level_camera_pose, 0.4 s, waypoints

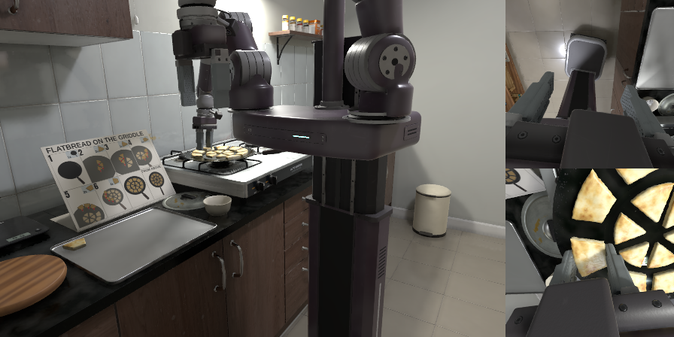R -207 272 1368, -7 99 -10, 58 12 81, 42. L -90 39 631, 0 100 0, -68 0 74, 94. Base. Camera 464, -1 26 97, 100 4 0
R448568592493599490558512581042 L477510408500600500432500574094 B500500500

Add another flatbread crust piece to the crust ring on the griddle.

R448570592493599490558512581038
